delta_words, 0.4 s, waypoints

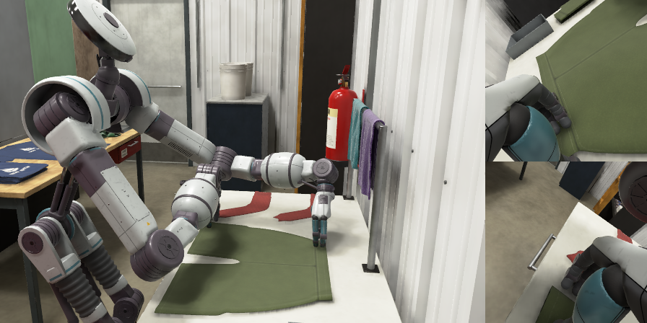R -126 682 1625, 0 100 -1, 13 1 99, 48, tips 20 23 153, 30 92 154, 6 92 154. L 278 681 1456, 0 100 -1, 13 1 99, 45, tips 22 -25 153, 30 -91 154, 6 -91 154. Base. Camera 1502, 0 26 97, 100 0 0

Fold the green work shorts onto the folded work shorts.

R right 1 down 3 tipaway 1 close 20t501505501i500497500m500499501 L down 4 away 2 tipaway 1 close 8t500494500i500504500m500503501 B500500500
